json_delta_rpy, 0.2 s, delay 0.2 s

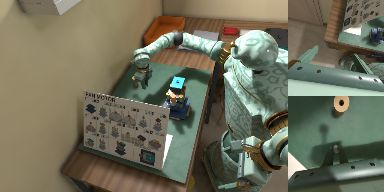R 566 -304 920, 1 -1 -100, -68 -74 0, 17. L 401 340 1135, 43 -26 -86, -50 -87 1, 110. Base. Camera 617 565 1728, -3 -70 -72, -98 15 -11

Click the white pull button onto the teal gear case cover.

{"right": {"position": {"x": -28.3, "y": 22.4, "z": 31.3}, "rotation": {"roll": -0.3, "pitch": 0.0, "yaw": 6.5}, "grip": 0.00}}
